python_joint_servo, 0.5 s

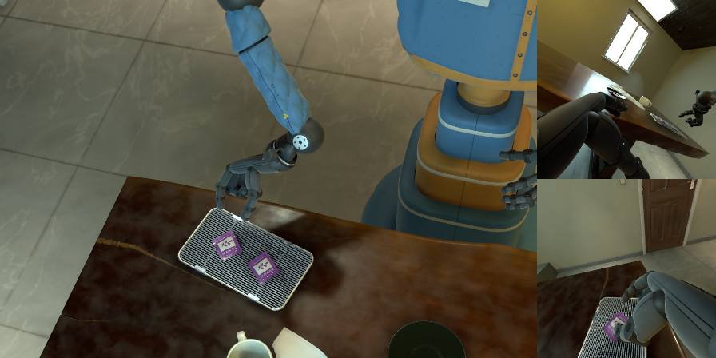R joints 83 44 -129 93 37 -77 -152, 524 -434 890, 69 -14 -71, -37 -91 -18, 25, tips 17 18 124, 26 75 125, 6 44 75, -13 40 67. L joints -18 34 -42 94 19 27 65, 271 83 833, 21 -94 -27, -97 -16 -19, 96, tips 17 13 122, 29 -106 123, 6 -107 125, -18 -107 121. Torso joints 462. Camera 1322 15 2271, -52 -24 -82, -30 95 -9
right.servo_j([1.452, 0.773, -2.254, 1.616, 0.644, -1.348, -2.659])
right.gripper.move(0.025)
right.move_thumb(0.017, 0.018, 0.124)
right.move_index(0.026, 0.075, 0.125)
right.move_middle(0.006, 0.044, 0.075)
right.move_ring(-0.013, 0.040, 0.067)
left.servo_j([-0.310, 0.589, -0.727, 1.643, 0.340, 0.479, 1.129])
left.gripper.move(0.096)
left.move_thumb(0.017, 0.013, 0.122)
left.move_index(0.029, -0.106, 0.123)
left.move_middle(0.006, -0.107, 0.125)
left.move_ring(-0.018, -0.107, 0.121)
torso.move(0.462)

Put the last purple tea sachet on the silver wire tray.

right.servo_j([1.565, 0.874, -2.252, 1.839, 0.655, -1.477, -2.668])
right.move_ring(-0.013, 0.040, 0.066)
left.servo_j([-0.309, 0.588, -0.727, 1.642, 0.340, 0.478, 1.130])
